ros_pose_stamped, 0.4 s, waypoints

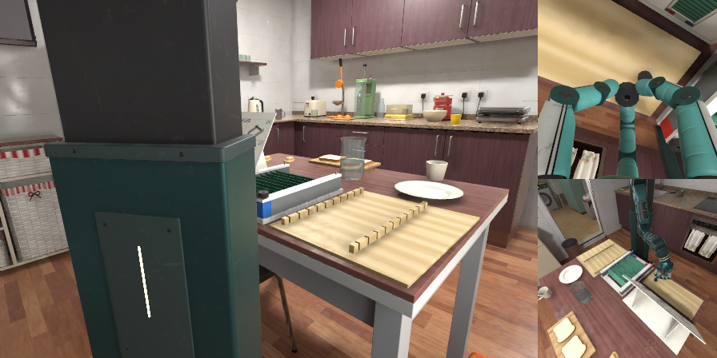R 534 257 106, 1 0 -100, -59 -81 -1, 22, tips 0 -20 152, 17 10 152, -16 9 152. Base. Camera -450 -238 322, 93 25 -26, 26 -97 -2
pose: {position: {x: 0.5338, y: 0.2568, z: 0.1057}, orientation: {x: -0.951, y: 0.308, z: -0.004, w: 0.002}}
gripper: {position: 0.0216}
thumb: {thumb_x: 0.0000, thumb_y: -0.0198, thumb_z: 0.1519}
index: {index_x: 0.0166, index_y: 0.0096, index_z: 0.1518}
middle: {middle_x: -0.0159, middle_y: 0.0092, middle_z: 0.1518}
base: {forward: 0.0000, left: 0.0000, turn_left: 0.000}

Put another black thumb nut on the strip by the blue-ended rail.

pose: {position: {x: 0.5398, y: 0.0886, z: 0.1098}, orientation: {x: -0.956, y: 0.293, z: 0.000, w: 0.002}}
gripper: {position: 0.0074}
thumb: {thumb_x: 0.0000, thumb_y: -0.0074, thumb_z: 0.1464}
index: {index_x: 0.0010, index_y: 0.0006, index_z: 0.1431}
middle: {middle_x: -0.0002, middle_y: -0.0001, middle_z: 0.1431}
